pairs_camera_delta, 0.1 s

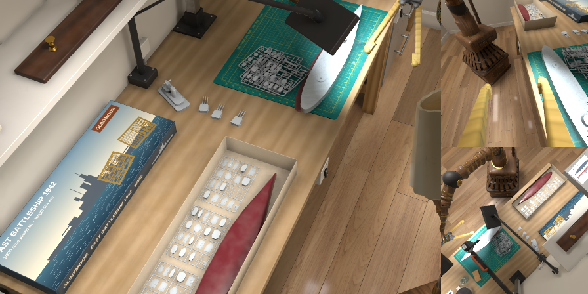R 572 -302 2067, -28 94 17, -89 -32 33, 140. Camera 2307, -6 -64 -77

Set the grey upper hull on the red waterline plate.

position x=+2 y=+1 z=+0 rotation rx=-0.1 ry=+0.0 rz=-0.5
